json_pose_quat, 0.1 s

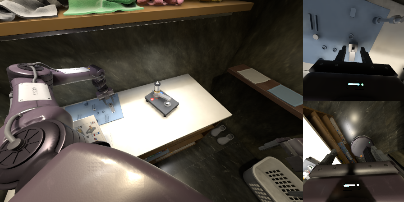R 356 -300 294, 0 0 -100, -87 -50 0, 110. L 413 583 55, 0 0 -100, 87 -49 0, 45. Base. Camera 122 38 684, 56 31 -77, 48 -88 0
{"right": {"position": [0.356, -0.300, 0.294], "rotation": [0.000, 0.866, -0.499, 0.001], "gripper": 0.110}, "left": {"position": [0.413, 0.583, 0.055], "rotation": [0.001, -0.863, -0.505, 0.002], "gripper": 0.045}, "base": [0.000, 0.000, 0.000]}

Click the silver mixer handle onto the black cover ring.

{"left": {"position": [0.412, 0.582, 0.047], "rotation": [0.017, -0.865, -0.500, -0.031]}}
